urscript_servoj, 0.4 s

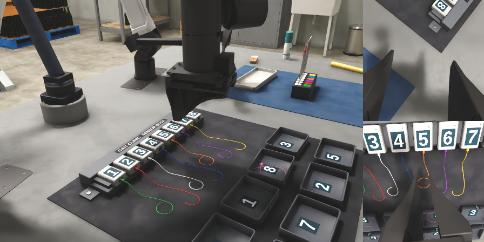R joints 38 21 87 69 88 40, 312 -62 84, 1 5 -100, 4 100 5, 16. L joints -10 -20 134 59 51 99, 286 195 127, 19 -60 -77, -96 -29 -1, 75. Camera 494 -520 324, -32 83 -46, 94 35 -1
servoj([0.6599, 0.3750, 1.5162, 1.2092, 1.5417, 0.7035]) # right
rq_move(201) # right
servoj([-0.1661, -0.3478, 2.3429, 1.0319, 0.8939, 1.7347]) # left
rq_move(0) # left

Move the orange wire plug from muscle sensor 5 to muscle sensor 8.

servoj([0.6783, 0.4213, 1.5294, 1.1919, 1.5747, 0.8310]) # right
